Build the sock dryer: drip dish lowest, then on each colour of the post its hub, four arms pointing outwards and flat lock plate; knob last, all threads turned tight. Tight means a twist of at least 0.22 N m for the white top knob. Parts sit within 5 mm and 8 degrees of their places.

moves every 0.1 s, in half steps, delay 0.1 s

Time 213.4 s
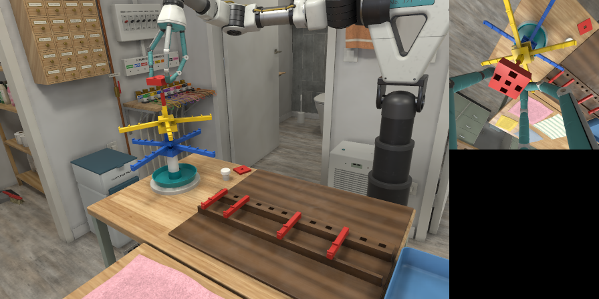C522 R450534475484595473587501450034t500437699i504502700m497502699e506495566

R503532500498500499500
R503532500
R503536500
R504542501
R504544501500498500500
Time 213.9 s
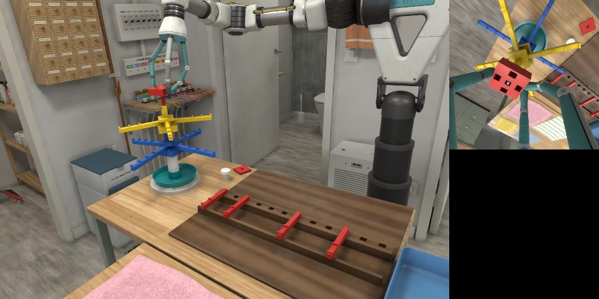C522 R449542475485595472587500450034t500437699i504502700m497502700e507495568

R504540501500496500500
R504532501500494500500
R504524501500494500500
R504512501
R504504501
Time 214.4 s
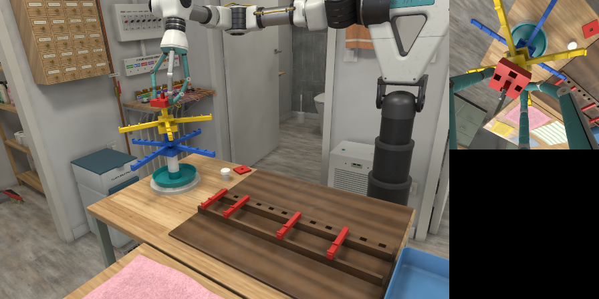C522 R450550476486595472588499453034t500437699i504502700m497502700e508495570

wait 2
Rt500523499i472484485m527484485
R503496500t500508500i490494496m510494496
Rt500499500i501500500m499500500
Rt500499500i501501500m499501500
Rt500499500i501501499m499501499
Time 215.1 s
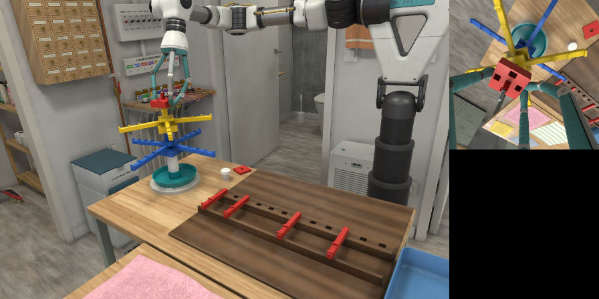C522 R450550476486595472588499453038t500435699i505503700m495503700e508495570

R504494501t500499500i501501499m499501499
R504480501t500495501i505503500m495503500
R504460501t500489501i514508500m485508500
R503436500t500487500i523513500m477513500
R503420500t500486500i528516500m471516500
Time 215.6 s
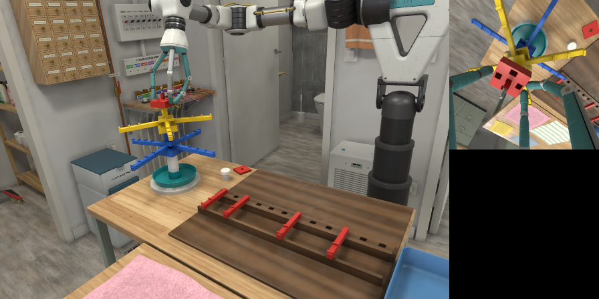C522 R450548476486595472588499453052t500429699i511507700m489507700e508495570

R504422498t500485500i530517500m470517500
R503436500t500484501i530517500m470517500
R504462501t500490500i526515499m475515499
Ri517510499m483510499
hold
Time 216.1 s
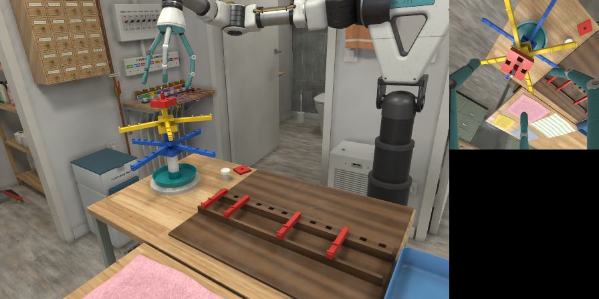C522 R450534476486595472588499453137t500404700i556532700m444532700e506495566

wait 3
Rt500501500
Rt500502500
Rt500503500
Rt500504500
Rt500504500
Rt500504500
Rt500504500
Rt500504500
Rt500504500
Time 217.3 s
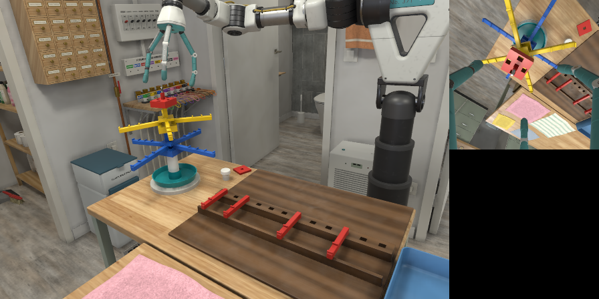C522 R450534476486595472588499453143t500414700i564537699m436537699e506495566

Rt500504500
Rt500504500
Rt500504500
Rt500504500
Rt500504500
R505496497t500502500i498498500m503498500
R514496483502500501500t500506500i493496500m508495500
R526496464503500500500t500511500i490494500m511493500
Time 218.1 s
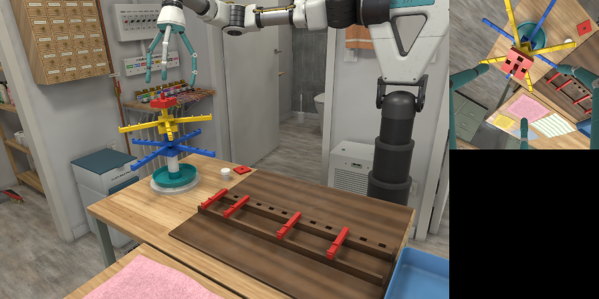C522 R450534476486595472588499453136t500422700i563536699m437536699e506495566

R545496433507502498500t500512500i489494500m511493500
R560496407508504496500t500511500i489494500m511494500
R574496383509506495500t500512500i489494500m511494500e465518402
R581500371509506495500t500512500i489494500m511494500e467514387
R584516370512506494500t500512500i490494500m511494500
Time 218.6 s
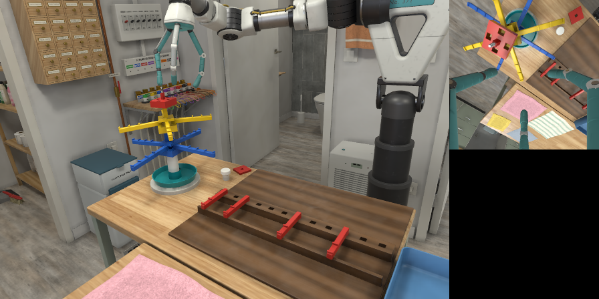C522 R460534459487596477587499451096t500441700i546527699m455526699e501498554

R580540375512508494500t500512500i490494500m511494500
R568576394512508494500t500512500i490494500m510494500
R558606410511508493500t500512500i490494500m509495500
R547628427511506493500t500512500i496498500m504498500
R541634435511506493500t500505500i496498500m503498500
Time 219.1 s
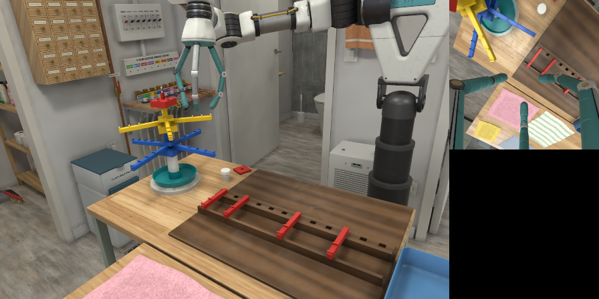C522 R475548435491599486584500446060t500461700i530518699m470517699e497503530

R537640443511506493500t500505500i497498500
R530644452509506495500t500504499i494497499m505497499
R518648474508506493500t500511498i486492497m514492497
R501648496508506493500t500502500i498498500m502499500
R490640515508508493500i504502501m496502501
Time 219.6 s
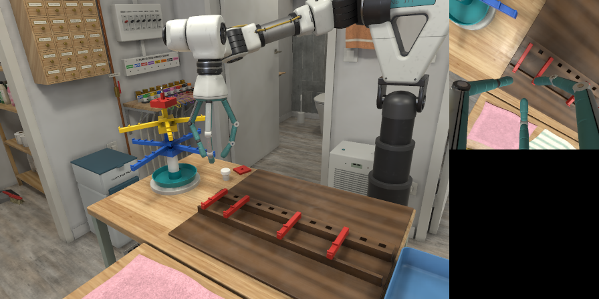C522 R481579426496600495582500442037t500472698i520512698m480512697e499515517

R483626525508506493500
R486596524507504495500t500498500
R488568519504502498500
R495534509
hold
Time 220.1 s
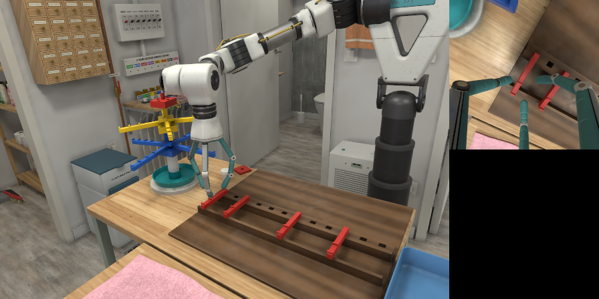C522 R478603430500600500580500440050t500468699i527515699m473515699e502524516

R504500501
R504498501
hold
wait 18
R503514500t500504500i496498500m504498500
R503530500503502500500
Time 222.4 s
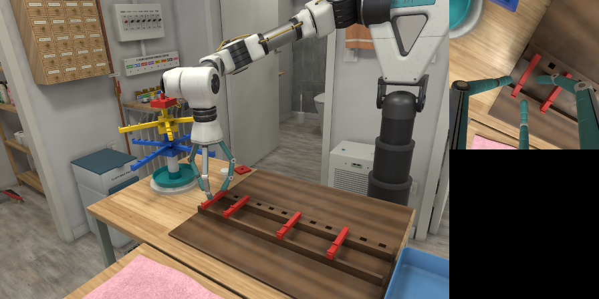C522 R478603430500600500580500440050t500468699i527515699m473515699e502525517

R502542501t500504500i496498500
R503538500t500504500i496498500m503498500
R502524501t500504500i496498500m503498500
R504510501t500504500i496498500m503498500
Rt500504500i496498500m503498500
